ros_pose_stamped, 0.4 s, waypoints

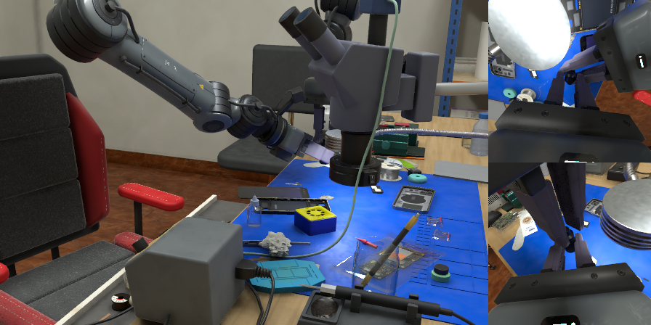R 378 136 838, 42 79 -45, 88 -47 -1, 22. L 382 139 876, 0 0 -100, -95 -31 0, 22. Base. Camera 946 -873 1160, -59 76 -29, 79 62 2
right_pose: {position: {x: 0.3783, y: 0.1360, z: 0.8376}, orientation: {x: -0.732, y: -0.437, z: -0.447, w: 0.271}}
right_gripper: {position: 0.0220}
left_pose: {position: {x: 0.3824, y: 0.1391, z: 0.8756}, orientation: {x: -0.808, y: 0.589, z: -0.001, w: 0.002}}
left_gripper: {position: 0.0225}
base: {forward: 0.0000, left: 0.0000, turn_left: 0.000}

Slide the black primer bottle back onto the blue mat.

right_pose: {position: {x: 0.3796, y: 0.1345, z: 0.8376}, orientation: {x: -0.731, y: -0.438, z: -0.447, w: 0.271}}
right_gripper: {position: 0.0003}
left_pose: {position: {x: 0.3803, y: 0.1410, z: 0.9021}, orientation: {x: -0.808, y: 0.589, z: -0.017, w: 0.003}}
base: {forward: -0.0002, left: 0.0000, turn_left: 0.000}
